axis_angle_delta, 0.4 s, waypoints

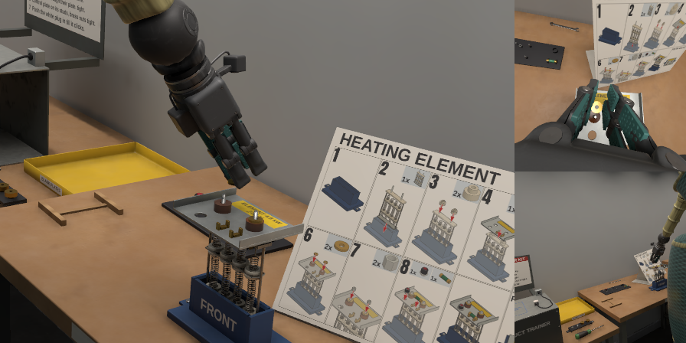R 746 -279 244, 56 -2 -83, -3 -100 0, 19. Camera 169 -1254 646, 49 80 -34, 86 -50 9

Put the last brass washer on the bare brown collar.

position: -1.7 -0.3 -0.7; gripper: 1.1
